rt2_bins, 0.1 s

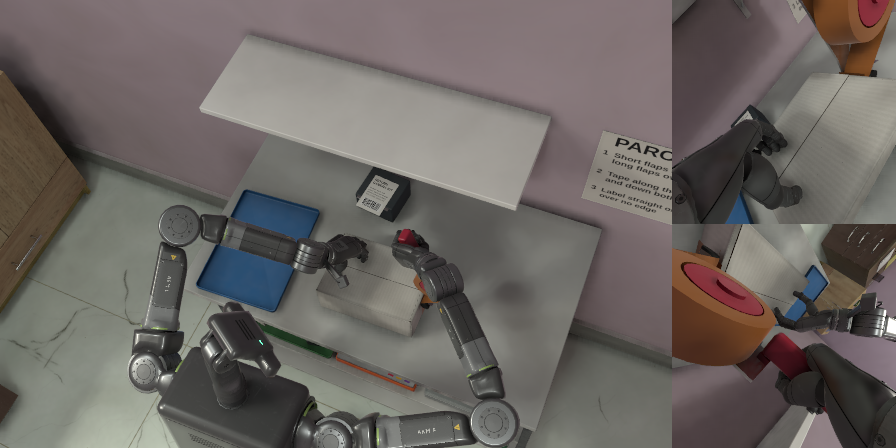R 574 -226 300, 96 19 -22, -28 82 -51, 0, tips 26 64 109, 22 47 81, 8 33 75, -8 26 74, -19 29 73. L 515 -62 119, 1 0 -100, -90 43 -1, 61, tips 15 -9 124, 21 -84 125, 4 -84 125, -12 -85 121, -27 -87 109. Base. Camera -232 -532 1856, 42 28 -86, 37 -92 -11

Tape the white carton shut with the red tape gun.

0 128 129 131 126 128 127 255 128 128 128 128 128 128 129 128 128 128 128 128 128 128 128 128 128 128 128 128 128 133 128 128 128 128 128 128 128 128 128 128 128 128 128 128 128 128 128 128
